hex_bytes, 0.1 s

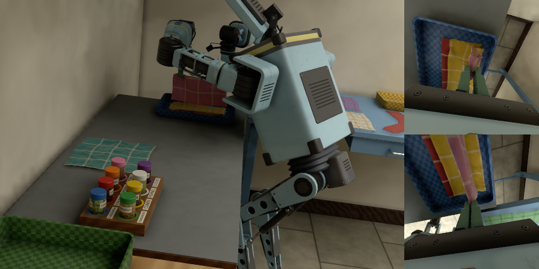R 159 563 2220, 0 100 0, 9 0 100, 2. L -40 562 2243, -1 100 0, 11 0 99, 9. Base. Camera 720, 4 35 94, 99 -11 0

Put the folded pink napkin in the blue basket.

80A7D385F7E28077FEF7F7FC7D285C7C8810800F02800800800
